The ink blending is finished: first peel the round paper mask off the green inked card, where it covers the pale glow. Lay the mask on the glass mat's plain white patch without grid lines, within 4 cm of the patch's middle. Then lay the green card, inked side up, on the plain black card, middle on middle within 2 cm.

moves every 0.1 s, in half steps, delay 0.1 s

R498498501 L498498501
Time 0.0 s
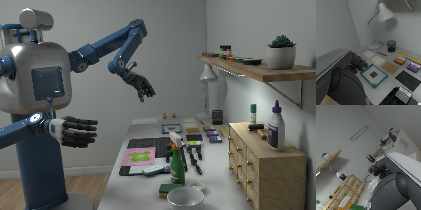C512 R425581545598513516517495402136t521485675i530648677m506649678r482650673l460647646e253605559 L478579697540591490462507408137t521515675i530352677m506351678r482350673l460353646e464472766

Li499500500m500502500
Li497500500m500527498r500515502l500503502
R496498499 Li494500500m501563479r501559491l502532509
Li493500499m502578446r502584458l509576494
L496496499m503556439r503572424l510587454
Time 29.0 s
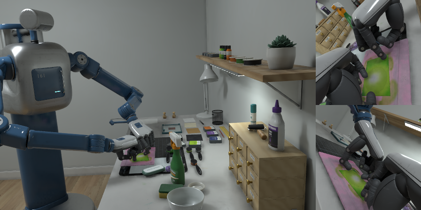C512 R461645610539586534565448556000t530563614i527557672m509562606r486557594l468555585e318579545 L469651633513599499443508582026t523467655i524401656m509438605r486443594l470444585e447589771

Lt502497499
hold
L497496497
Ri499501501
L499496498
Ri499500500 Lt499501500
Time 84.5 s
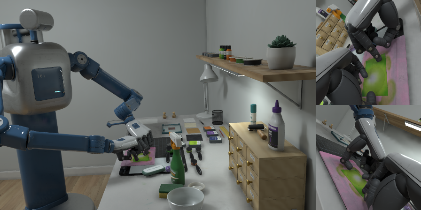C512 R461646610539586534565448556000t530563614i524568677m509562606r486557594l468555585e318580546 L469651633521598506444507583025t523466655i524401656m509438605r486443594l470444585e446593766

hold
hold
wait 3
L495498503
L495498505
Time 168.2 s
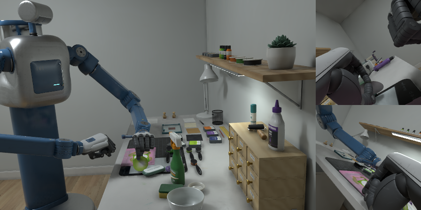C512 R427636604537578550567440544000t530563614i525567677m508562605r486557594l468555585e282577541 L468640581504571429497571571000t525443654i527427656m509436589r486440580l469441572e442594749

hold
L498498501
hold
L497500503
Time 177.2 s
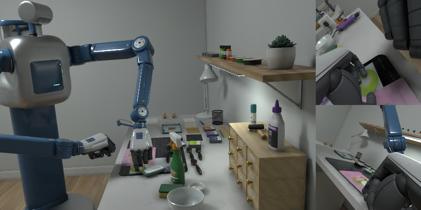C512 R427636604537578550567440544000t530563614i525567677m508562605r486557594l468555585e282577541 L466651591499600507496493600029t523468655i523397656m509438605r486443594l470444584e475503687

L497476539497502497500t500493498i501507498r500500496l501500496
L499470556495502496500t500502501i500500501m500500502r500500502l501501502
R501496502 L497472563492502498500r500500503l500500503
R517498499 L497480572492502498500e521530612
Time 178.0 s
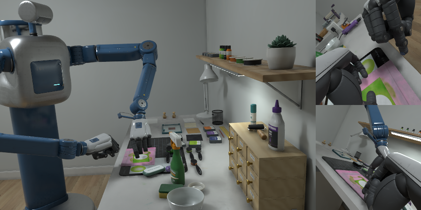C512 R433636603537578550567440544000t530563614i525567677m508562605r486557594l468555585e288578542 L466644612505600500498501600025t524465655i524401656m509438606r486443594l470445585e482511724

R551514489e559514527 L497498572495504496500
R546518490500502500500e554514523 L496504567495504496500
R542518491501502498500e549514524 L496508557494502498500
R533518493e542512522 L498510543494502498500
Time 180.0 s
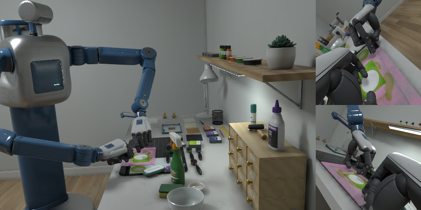C512 R450643600538578551567439543000t530563614i525567677m508562605r486557594l468555585e304583550 L467647633509599491501509600025t524466655i524401656m509438606r486443594l470445585e478521754

R498516499 L508520492
R498510499 L505512495
hold
hold
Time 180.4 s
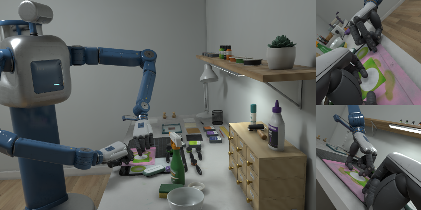C512 R450646600538577551567439543000t530563614i525567677m508562605r486557594l468555585e305584552 L469651631509599490502509600025t524466655i524401656m509438606r486443594l470445585e478524752

Ri499501500
L498498499
hold
Ri499502501
R498500499i499503501
hold
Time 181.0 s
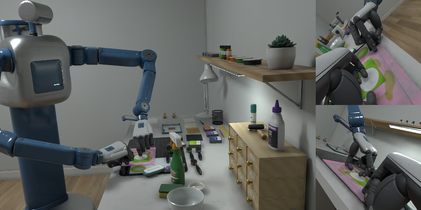C512 R450646600538577551567439543000t530563614i525567677m508562605r486557594l468555585e305585552 L468651631509599490502510600025t524466655i524401656m509438606r486443594l470445585e478524752

hold
hold
Ri500501500
L498500499
L498502499
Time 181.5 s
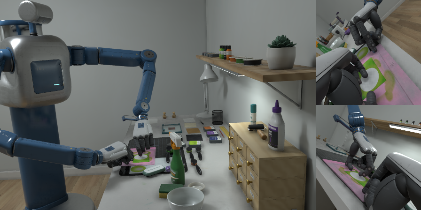C512 R450646600538577551567439543000t530563614i524569677m508562605r486557594l468555585e305584552 L468651631509599490502510600025t524466655i524401656m509438606r486443594l470445585e478524752

Ri500499500 L498502499
Ri500498499 L498498499
Ri500499500
Ri500498500
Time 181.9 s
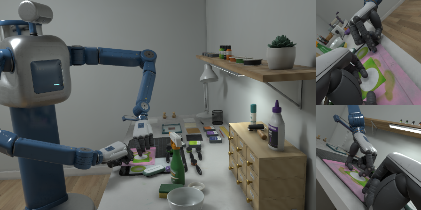C512 R450646600538577551567439543000t530563614i524568677m508562605r486557594l468555585e305584552 L469651631509599490502510600025t524466655i524401656m509438606r486443594l470445585e478524752

L498498501
hold
Ri499501501
Ri499502501 L496498499t499501500
Ri500501500 L497498495
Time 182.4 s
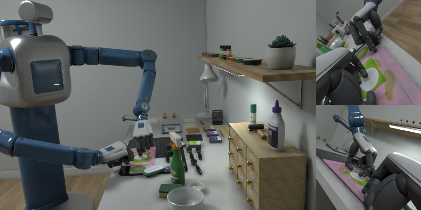C512 R450646600538577551567439543000t530563614i524568677m508562605r486557594l468555585e305584552 L469651631509599490502510600025t524465655i524401656m509438606r486443594l470445585e478524752

Ri500499500 L496498491
Ri500498499 L497500487
L498500485
Ri500497499 L499498483
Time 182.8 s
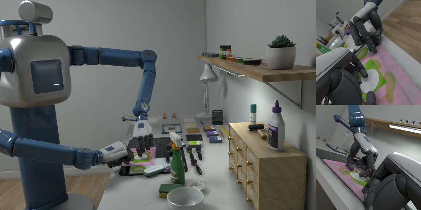C512 R450646600538577551567439543000t530563614i524568677m508562605r486557594l468555585e305584552 L468651629509599490502510600026t523466655i524401656m509438606r486443594l470445585e478525750

Ri500498499 L498498479
L496500476
Ri500497499 L496500476
Ri500497499 L498498479t501499500
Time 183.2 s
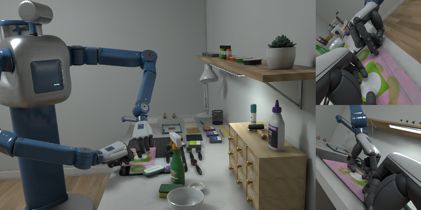C512 R450646600538577551567439543000t530563614i524568677m508562605r486557594l468555585e305584552 L468651625509599490502509600026t523466654i524401656m509438606r486443594l470445585e479525746

Ri500496499 L498498479
Ri501495498 L498498479
L499500483
Ri500497498 L497498487
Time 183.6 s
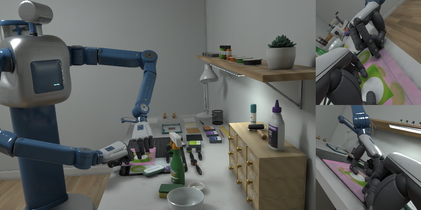C512 R450646600538577551567439543000t530563614i525567677m508562605r486557594l468555585e305584552 L468651621509599491502509600025t523466654i524401656m509438606r486443594l470445585e480525742

R496502499i501494498 L496498491
Ri501495498 L498498493
Ri501493497 L497498495
Ri501492497
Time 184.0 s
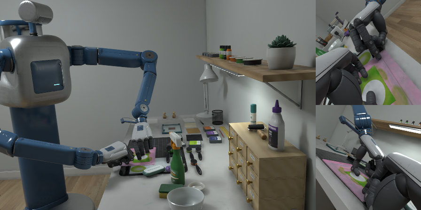C512 R450646600538577551567439543000t530563614i525567676m508562605r486557594l468555585e305584552 L468651618509599491502509600025t524466654i524401656m509438606r486443594l470445585e480526740

R496500499 Lt500500501
Ri501491497
R496502499
Ri501494497
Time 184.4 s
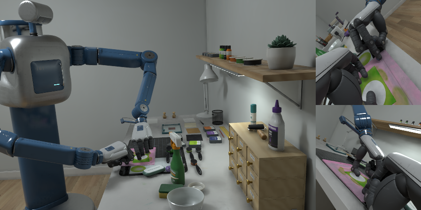C512 R450646600538577551567439543000t530563614i525566676m508562605r486557594l468555585e305584552 L468651618509599490502510600025t524465655i524401656m509438606r486443594l470445585e480526740

R496500499 Lt500501500
hold
R496502499
Ri501495498
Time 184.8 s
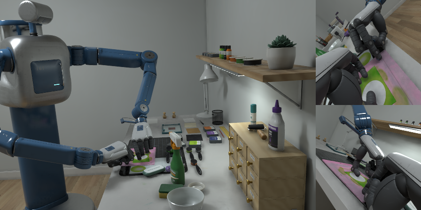C512 R450646600538577551567439543000t530563614i525565676m508562605r486557594l468555585e305584552 L468651618509599490502510600025t524466654i524401656m509438606r486443594l470445585e480526740

hold
R494500498i501494498
Ri501493497
R496502499i501491496
Ri502490496
Ri502490496 Lt500501501
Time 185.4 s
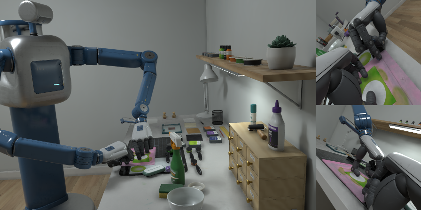C512 R450646600538577551567439543000t530563614i525565675m508562605r486557594l468555585e305584552 L468651618509599490501510600025t524466654i524401656m509438606r486443594l470445585e480526740

R494502498i502489495
hold
hold
R494502498
Ri502489495
hold
hold
hold
R494502498
hold
hold
hold
hold
hold
Lt500501500
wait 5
Lt499500500
hold
hold
L498492506499500502500t499503503i499496502
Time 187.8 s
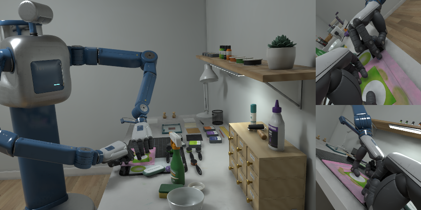C512 R450646600538577551567439543000t530563614i525562674m508562605r486557594l468555585e305584552 L468651618509599490502510600025t523466654i524401656m509438606r486443594l470445585e480526740

L499484512499502504500t498505506i498494506
L501480519499502504500
L497482524498500506500t499502503i499498503
L498486529498500506500t500501502
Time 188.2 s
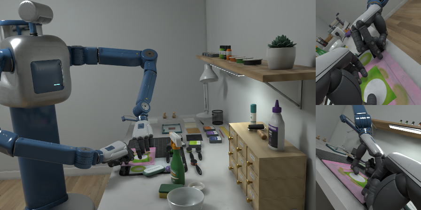C512 R450646600538577551567439543000t530563614i525562674m508562605r486557594l468555585e305584552 L468649621506599490502510599033t521470660i522395662m509438606r486443594l470445585e480523742

L499490533499500504500
L500492531499500504500
L500494531500500506500
L497498524500500506500
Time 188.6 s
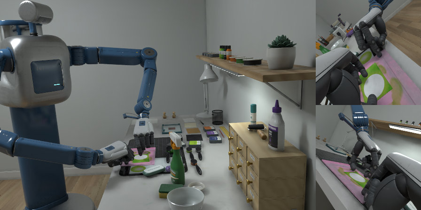C512 R450646600538577551567439543000t530563614i525562674m508562605r486557594l468555585e305584552 L469647627503599488501512599033t521471661i522395662m509438606r486443594l470445585e479521749

L498504516498500506500
L497504510
hold
hold
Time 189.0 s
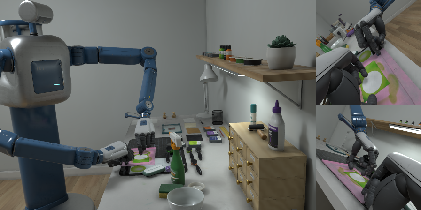C512 R450646600538577551567439543000t530563614i526562674m508562605r486557594l468555585e305584552 L469648631500599487501513599033t521471661i522395662m509438606r486443594l470445585e478520751

hold
hold
L497502497
L497504497
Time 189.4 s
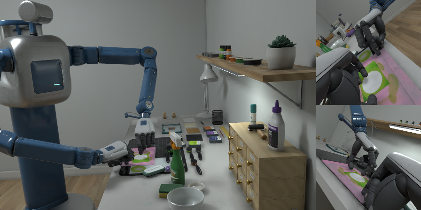C512 R450646600538577551567439543000t530563614i526562674m508562605r486557594l468555585e305584552 L469648630500599487501513599033t521471661i522395662m509438606r486443594l470445585e479520751

L497504497
L499502498
L499502498
L498502499
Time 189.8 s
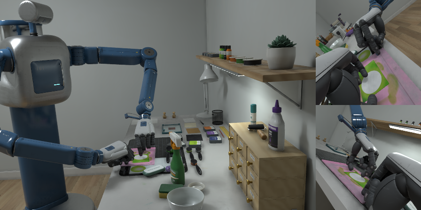C512 R450646600538577551567439543000t530563614i526562674m508562605r486557594l468555585e305584552 L468649630500599488501512599033t521471661i522395662m509438606r486443594l470445585e479521750

L498498499
Lt501501499
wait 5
R495502496
L497500497
hold
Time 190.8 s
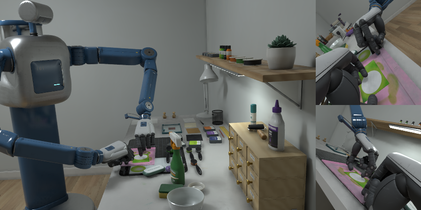C512 R450646600538577551567439543000t530563614i526562674m508562605r486557594l468555585e305584552 L469649630500599487501513599034t522472660i522395662m509438606r486443594l470445585e479521750

R494502498 L497500495t499499501
hold
hold
L498502499
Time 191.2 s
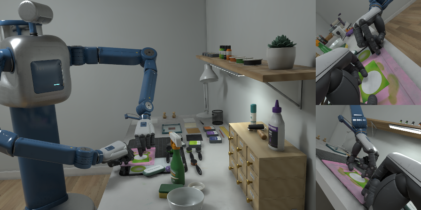C512 R450646600538577551567439543000t530563614i526561674m508562605r486557594l468555585e305584552 L468649629500599488501512599034t522472661i522395662m509438606r486443594l470445585e479521750

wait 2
L497500497
L495500495
L494498492
L494498490
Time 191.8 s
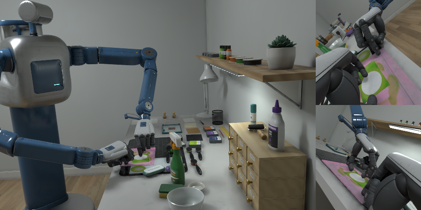C512 R450646600538577551567439543000t530563614i526561674m508562605r486557594l468555585e305584552 L468649629500599488501512599034t521472661i522395662m509438606r486443594l470445585e479521749

R494502498 L496500484
Ri501492496 L497500482t501499500
L498498479
L496498476500500500500
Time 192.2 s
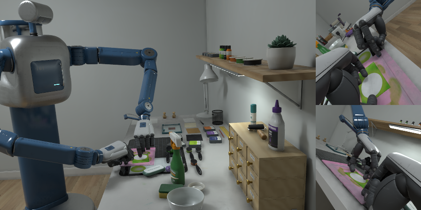C512 R450645600538577551567439543000t530563614i526560674m508562605r486557594l468555585e305584552 L468649626500599488501512599034t521472661i522395662m509438606r486443594l470445585e479521747

Ri501493497 L496498476
L496498476
L498498479
R496500499i501494497 L497498481t500501500
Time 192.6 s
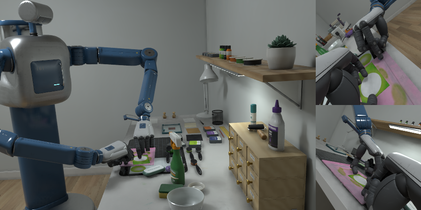C512 R450645600538577551567439543000t530563614i526560674m508562605r486557594l468555585e305584552 L468649620500599488501512599033t522471661i522395662m509438606r486443594l470445585e480522742

L497498482
R496502499i501495497 L496500484
Ri501496498 L497498489
L498498493
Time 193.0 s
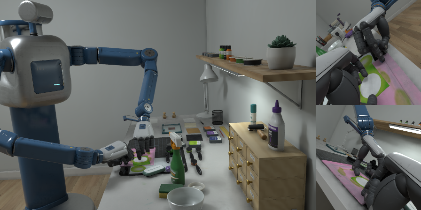C512 R450645600538577551567439543000t530563614i526560673m508562605r486557594l468555585e305584552 L468649617500599488501512599034t522472661i522395662m509438606r486443594l470445585e480522739

L497498495
hold
Lt500499500
hold
Lt500498498i500501498
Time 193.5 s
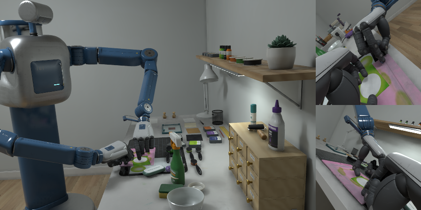C512 R450645600538577551567439543000t530563614i526560674m508562605r486557594l468555585e305584552 L468649616500599488501512599034t522472661i522395662m509438606r486443594l470445585e480522738

R503494497498504501500 L495498503496496501500t501495494i501505494
R511488491496508501500i500495498 L495494509492492500500
R521486485494512500500i500496498 L496494515490488499500t501497496i501504497
R525488486491512502500i499505502 L495494517488486499500t500502503i500499500
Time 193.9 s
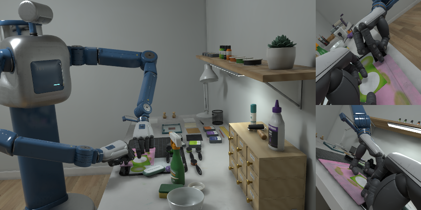C512 R452645598539579548569440541000t530562614i526557672m508562605r486557594l468555585e305583551 L467649617500599485498515599027t523467655i523400657m509438606r486443594l470445585e479526742

R527494485491512502500i498510504 L495498517488486499500t500499501i500503499m500500498r500500498l500500498
R528498483492512500500i498511505 L495500517488486499500t500500499i500501500m500501500r499500500l501500500
R518506486494512500500 L497502512488486499500t500500499i500501499m500500501
R513504491494512500500 L493504509488486499500t500498498i500502499m500500499r500499500l501500500
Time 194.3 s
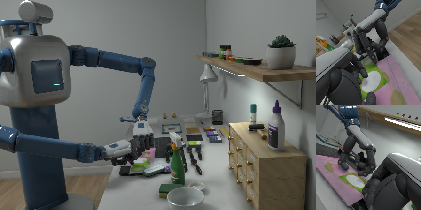C512 R458644595542581540573443539000t530563614i525567676m508562605r486557594l468555585e307580549 L467648620502597477488523597026t523467656i524402656m509439605r486443593l470445584e474537755

R505502495494510500500 L496502505490490497500t501499499i500499500m500499500r500500501l500500501
Lt501500500i500501500l500499500
L498498499t501500500i500499501m500500501l500500501
hold
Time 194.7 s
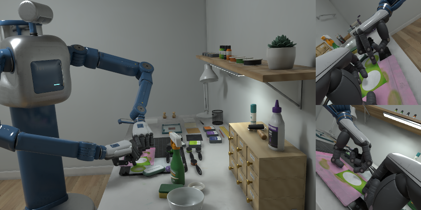C512 R460645593544583535575445536000t530563614i524568677m508562605r486557594l468555585e308578548 L467649621505596473483528595026t524466655i524402656m509438605r486443594l470444585e470545762

hold
R496494501501508496500 L496496501
R494492498500518494500 L495496503498502499500
R492492498498528491500 L493496504496504499500
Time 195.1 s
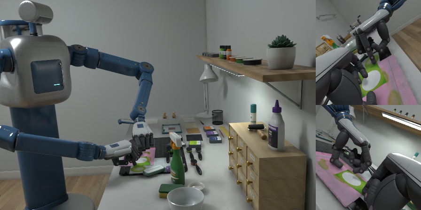C512 R460645593546582534576444533000t530563614i524568677m508562605r486557594l468555585e307579548 L466649621505596472483528595025t524466655i524401657m509438605r486443594l469445585e470546762

R493492496499534487500 L493496504
R492496498499536487500 L493496504498504499500
R492502498499536487500 L493496502496504499500
R496500499499534487500
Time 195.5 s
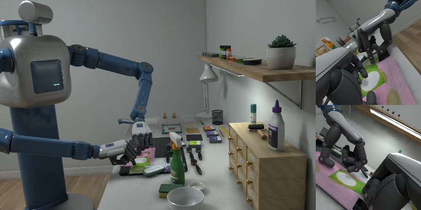C512 R459644591558579521577439515000t530563614i524568677m508562605r486557594l468555585e299581547 L465648621504595470486530594025t524466655i524401657m509438605r486443594l469445585e469546764

R496504501499528489500
R498498499498518493500e493524519
hold
hold
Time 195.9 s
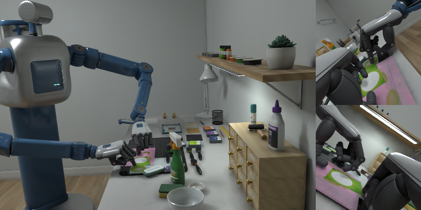C512 R459644591565575510575434503000t530563614i524568677m508562605r486557594l468555585e295588552 L465648621504595469487531594025t524466655i524401657m509438605r486443594l470445585e469547765

hold
R498500499
R499504498 L498500501
hold
L498500499
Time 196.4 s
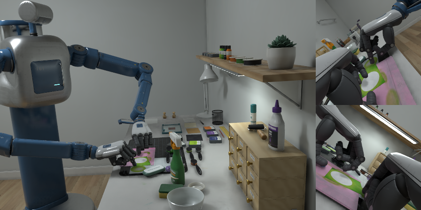C512 R459645590565575510575434503000t530563614i524568677m508562605r486557594l468555585e295588552 L465649621504595469487531594025t524466655i524401657m509438605r486443594l470445585e469547765

hold
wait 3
L498500501
hold
hold
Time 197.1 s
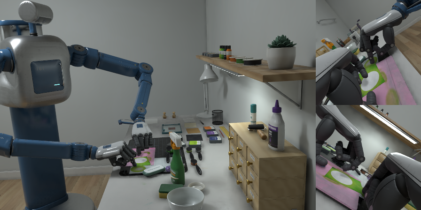C512 R459645590565575510575434503000t530563614i524568677m508562605r486557594l468555585e295589553 L465649621504595469487531594025t524466655i524401657m509438605r486443594l470445585e469547765

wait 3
R498498499 L498500499t499500500
hold
hold
R498498501
hold
R499498502
R499498504
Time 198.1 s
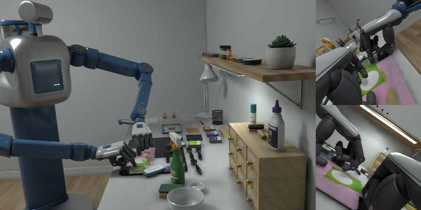C512 R459646590565575510575434503000t530563614i524568677m508562605r486557594l468555585e295589553 L465649621504595470486531594025t523466655i524401657m509438605r486443594l470445585e469547764

R498500508
R498500508 Lt500500499
R498500508
R496498507
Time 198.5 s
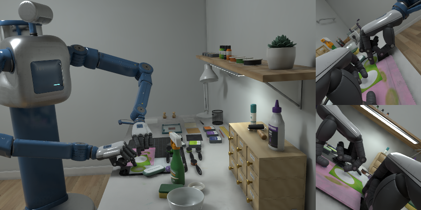C512 R460646592565575510575434503000t530563614i524568677m508562605r486557594l468555585e295589553 L465649621504595470486531594025t524466654i524401657m509438605r486443594l470445585e469547764

R496500507
hold
hold
hold
R498494499 Lt500500501
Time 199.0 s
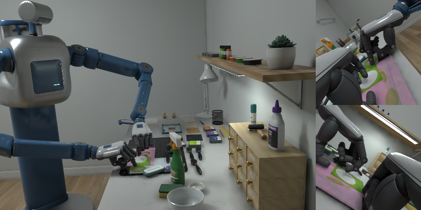C512 R459646593565575510575434503000t530563614i524569677m508562605r486557594l468555585e295590554 L465649621504595470487531594025t524466654i524401657m509438605r486443594l470445585e469547764

R499492498
R498492491 Lt499500501
R497496487
R497498489
